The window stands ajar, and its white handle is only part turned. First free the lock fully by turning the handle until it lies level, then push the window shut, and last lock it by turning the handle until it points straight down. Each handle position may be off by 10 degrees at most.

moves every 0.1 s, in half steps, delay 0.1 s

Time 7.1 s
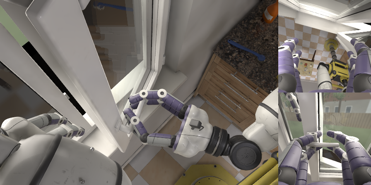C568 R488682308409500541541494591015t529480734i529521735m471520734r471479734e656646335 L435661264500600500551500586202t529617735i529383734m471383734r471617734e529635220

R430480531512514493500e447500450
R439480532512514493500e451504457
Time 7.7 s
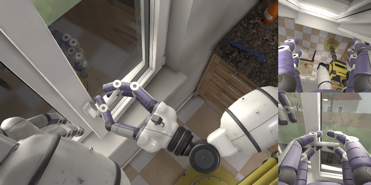C568 R469682317416500554554494584015t529480734i529521735m471522735r471479734e639649325 L435661264500600500551500586202t529617735i529383734m471383734r471617734e529635220

R484480515511504491500
R491480512m500505501
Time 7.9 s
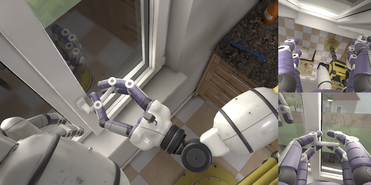C568 R466682319417499556556494583015t529480734i529521735m471522735r471479734e637651324 L435661264500600500551500586202t529617735i529383734m471383734r471617734e528636220

R496480508
R498480507511500491500m500504501
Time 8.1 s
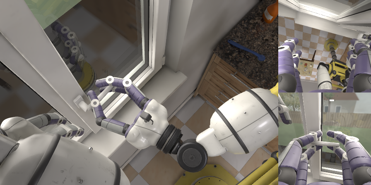C568 R465682320418499557557495582015t529480734i529521735m471522735r471479734e636651324 L435661264500600500551500586202t529617735i529383734m471383734r471617734e528635220

R498480507
R498480507
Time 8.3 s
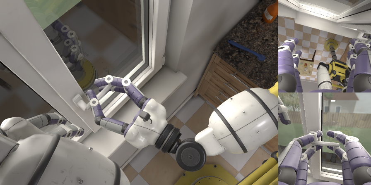C568 R464682321418499557557495582015t529480734i529521735m471521735r471479734e635651324 L435661264500600500551500586202t529617735i529383734m471383734r471617734e528635220

R498480507510500490500
R499480506510502490500
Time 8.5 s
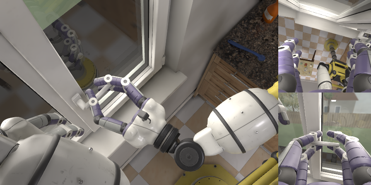C568 R463682322418499558558495582015t529480734i529521735m471521735r471479734e634652324 L435661264500600500551500586202t529617735i529383734m471383734r471617734e528635220

R496480505m500504501
R496482508513500490500
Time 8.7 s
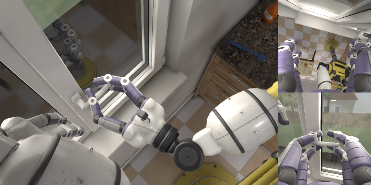C568 R463682322419499559559495581015t529480734i529521735m471521735r471479734e634652323 L435661264500600500551500586202t529617735i529383734m471383734r471617734e528635220

R496480508
R496480508
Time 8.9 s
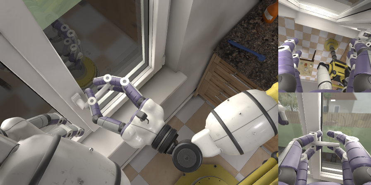C568 R463682322420499559559495580015t529480734i529521735m471521735r471479734e633652322 L436661264500600500551500586202t529617735i529383734m471383734r471617734e528635220

R496480508510498490500m500503501
hold
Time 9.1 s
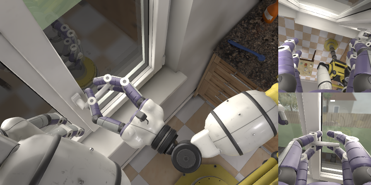C568 R463682322420499560560495580015t529480734i529521735m471521735r471479734e633652322 L435661264500600500551500586202t529617735i529383734m471383734r471617734e528635220

hold
R498482507510496493500
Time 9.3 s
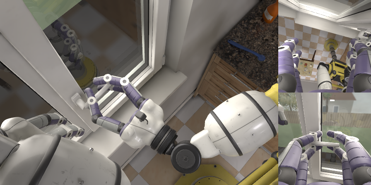C568 R463682322420500560560495580015t529480734i529521735m471521735r471479734e633652322 L435661264500600500551500586202t529617735i529383734m471383734r471617734e528635220

R499492508502496499500
R500504507491496505500
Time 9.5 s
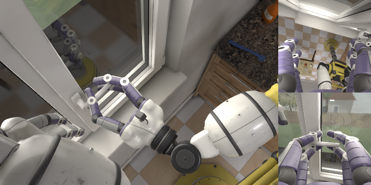C568 R463682322420499560560496580015t529480734i529521735m471521734r471479734e632652323 L435661264500600500551500586202t529617735i529383734m471383734r471617734e528635220

R505516504488496504500
R509526498490496503500
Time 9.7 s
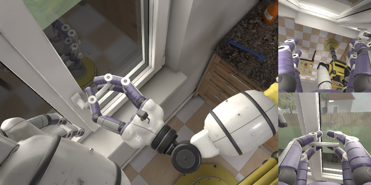C568 R463681322420498560560504580015t529480734i529521735m471522735r471479734e632653325 L436661263500600500551500586202t529617735i529383734m471383734r471617734e529635220

R504536495483496508500m500499500r500501500e495510519
R495544494474496515500m500498499r500501500e483522523
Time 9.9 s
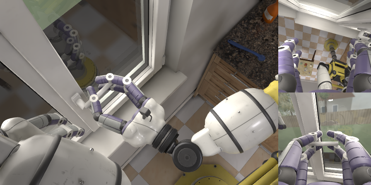C568 R465684322419499559559511580015t529480734i529521735m471524735r471478735e632654327 L436661264500600500551500586202t529617735i529383734m471383734r471617734e528635220

R486544495469498519500m500497499
R482554493466498518500i500501500
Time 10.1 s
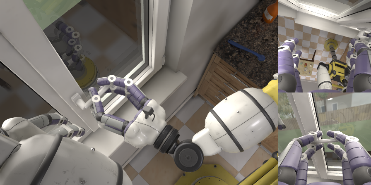C568 R464684322419498559557519580014t529480734i529520735m471522735r471479735e631656329 L436661263500600500551500586202t529617735i529383734m471383734r471617734e529635220

R480560490463496521500
R477556487463496524500
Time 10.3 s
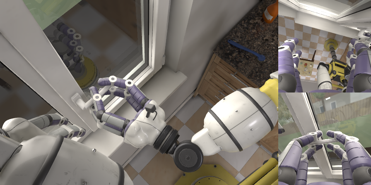C568 R464687322419499559556531577015t529480734i529520734m471521735r471479735e629659332 L437661264500600500551500586202t529617735i529383734m471383734r471617734e529635220

R476552485461494525500i500501500
R477550483461494525500e466544531
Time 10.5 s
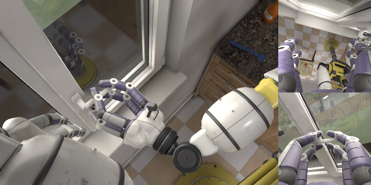C568 R464689321419499559553544572016t529480734i529521734m471521735r471479735e626663335 L436661264500600500551500586202t529617735i529383734m471383734r471617734e529635220

R475546481463494524500e468542530
R475546477463492524500e466546528
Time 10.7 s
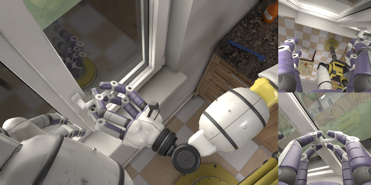C568 R463692321419500559548557567016t529480734i529522734m471521735r471479735e624666338 L436661264500600500551500586202t529617735i529383734m471383734r471617734e529635220

R473542475462492526500i500499501e466550531
R472540474462492526500e465552530
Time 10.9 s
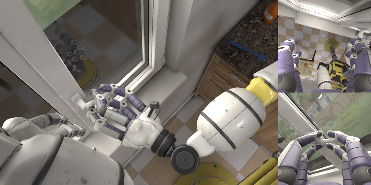C568 R462694319418500557541570558018t529480734i529523735m471521735r471479735e622669340 L436661264500600500551500586202t529617735i529383734m471383734r471617734e529635220

R471536472461492525500i500497500e465552527
R470536470461490525500e465554527
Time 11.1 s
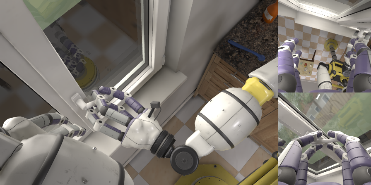C568 R461695318418500557536577553019t529480734i529524735m471521735r471479735e619673343 L436661264500600500551500586202t529617735i529383734m471383734r471617734e529635220

R468532469462490526500i500495499e464554525
R467528467462492526500e463554521 L494502499
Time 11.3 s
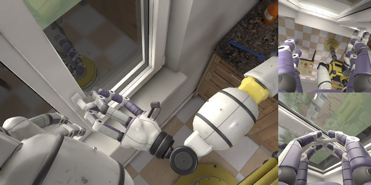C568 R459697317416501555528587541018t529480734i529524735m471521735r471479735e617677345 L436661264500600500551500586202t529617735i529383734m471383734r471617734e529635220

R464524467460492526500i500495499e462558519
R466522466461490525500i500494499e465556517
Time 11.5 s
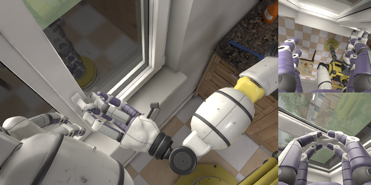C568 R457698315416501554520593530018t529480734i529524735m471521735r471479735e615681347 L436661264500600500551500586202t529617735i529383734m471383734r471617734e529635220

R466518466462490526500i500493499
R465516464462490526500i500493498
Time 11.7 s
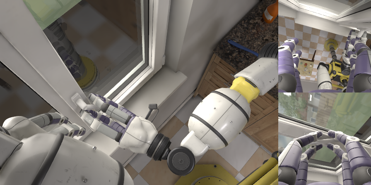C568 R456699314415502552513597519018t529480734i529523735m471521735r471479735e613685349 L436661264500600500551500586202t529617735i529383734m471383734r471617734e528635220

R465512464461492525500i500493498
R466510463461492525500i500493498e466552506
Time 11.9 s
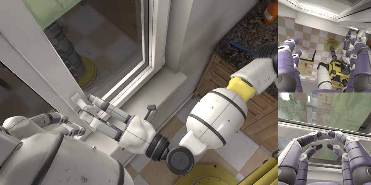C568 R454699313414502551508599510017t529480734i529522735m471521735r471479735e610690351 L436661264500600500551500586202t529617735i529383734m471383734r471617734e528635220

R468506464466492524500e476528495
R472504466471492522500e486506488
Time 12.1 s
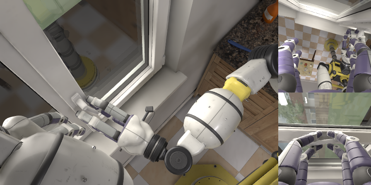C568 R452699311413502550501600498016t530480734i529522735m471521735r471479735e609693352 L436661264500600500551500586202t529617735i529383734m471383734r471617734e528635220

R474504470481494515500e490500487
Rt500499501i500493498
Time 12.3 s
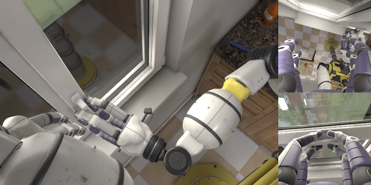C568 R451699310413500549495599491016t530481734i529522735m471521735r471479735e609691350 L436661264500600500551500586202t529617735i529383734m471383734r471617734e529635220

Rt500498501i500492498
hold
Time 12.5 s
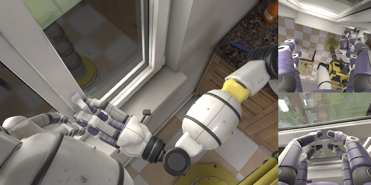C568 R451699310413500549494599490015t530481734i529522735m471521735r471479735e609691350 L436661264500600500551500586202t529617735i529383734m471383734r471617734e528635220

R485506481494496502500t499491501i500499498m500506500r500494500
R496506485503496498500t499478501i500513499m500518500r500482500
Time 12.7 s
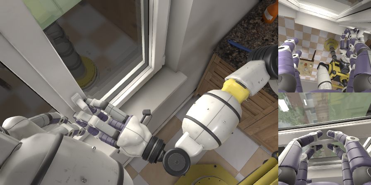C568 R451699310412500548494599490015t530480734i529521734m471522734r471478735e609691350 L436661264500600500551500586202t529617735i529383734m471383734r471617734e529635220

R511508489512498493500t499470501i500527499m500529500r500471500 L496502495
R530506487512500493500t500455501i500543500m500531500r500469500
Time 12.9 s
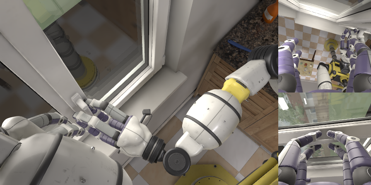C568 R451700309412500548497600495033t529471732i529530733m471536735r471464735e610690351 L436661264500600500551500586202t529617735i529383734m471383734r471617734e529635220

R546502485511502494500t500456501i500540499m500522500r500478500
R566506474t501484500i500519500e524472502 L501500502
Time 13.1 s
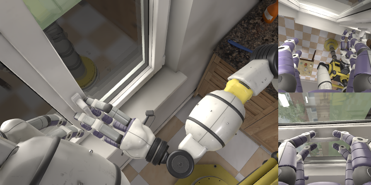C568 R456699307412499548499600500096t529437734i529558733m471554735r471446735e612687351 L436661263500600500551500586202t529617735i529383734m471383734r471617734e529635219

R579506459t500504501i500501501e526472500
R589506449t500510501i500493502e523472497
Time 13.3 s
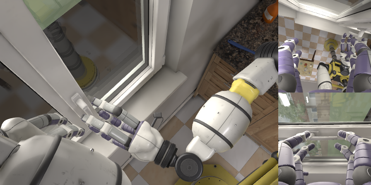C568 R464699304412499548499600501103t529435734i529564734m471557735r471443735e615684352 L436661264500600500551500586202t529617735i529383734m471383734r471617734e528635220

R590508446t500507500i500494501e518474494 L500498497
R582504452e514474489
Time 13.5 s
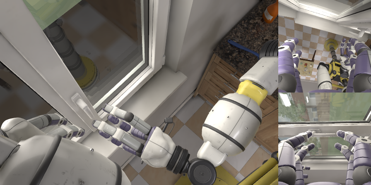C568 R474699298412499547499600500093t529441735i529559735m471558735r471443735e618682352 L436661263500600500551500586202t529617735i529383734m471383734r471617734e528635220

R565506463e507480487 L501500502
R537508476
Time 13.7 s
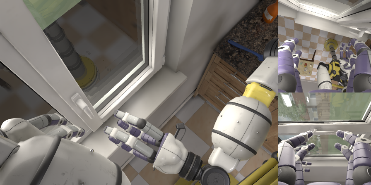C568 R481699295412499547499600500091t529442734i529559735m471558735r471442735e620680351 L436661263500600500551500586202t529617735i529383734m471383734r471617734e528635220

hold
L498500501
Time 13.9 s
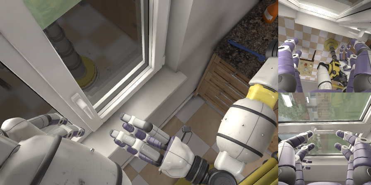C568 R483700294412499548499600500091t529442734i529559735m471558735r471442735e620679351 L436661263500600500551500586202t529617735i529383734m471383734r471617734e529635220

hold
hold
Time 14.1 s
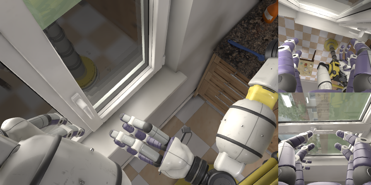C568 R483700293412500548500600500091t529442734i529559735m471558735r471442735e619679350 L436661264500600500551500586202t529617735i529383734m471383734r471617734e528635220

hold
hold
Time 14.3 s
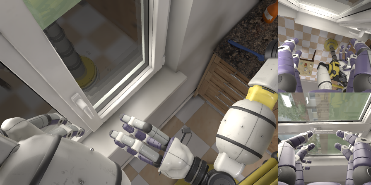C568 R483700293412500548500600500091t529442734i529559735m471558735r471442735e619679350 L436661264500600500551500586202t529617735i529383734m471383734r471617734e528635220

R500502500 L500500500
hold
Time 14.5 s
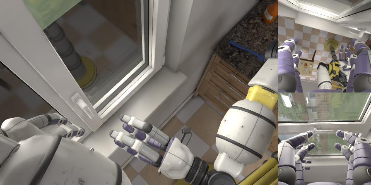C568 R483700293412500548500600500091t529442734i529559735m471558735r471442735e619679350 L436661264500600500551500586202t529617735i529383734m471383734r471617734e528635220

hold
hold
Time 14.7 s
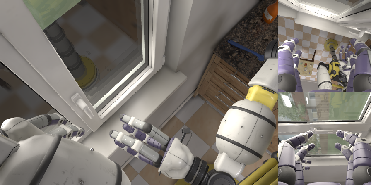C568 R483700293412500548500600500091t529442734i529559735m471558735r471442735e619679350 L436661264500600500551500586202t529617735i529383734m471383734r471617734e528635220

hold
hold
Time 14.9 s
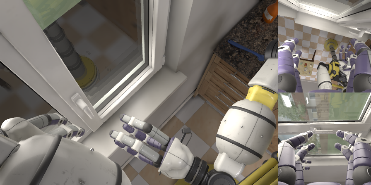C568 R483700293412500548500600500091t529442734i529559735m471558735r471442735e619679350 L436661264500600500551500586202t529617735i529383734m471383734r471617734e528635220

done
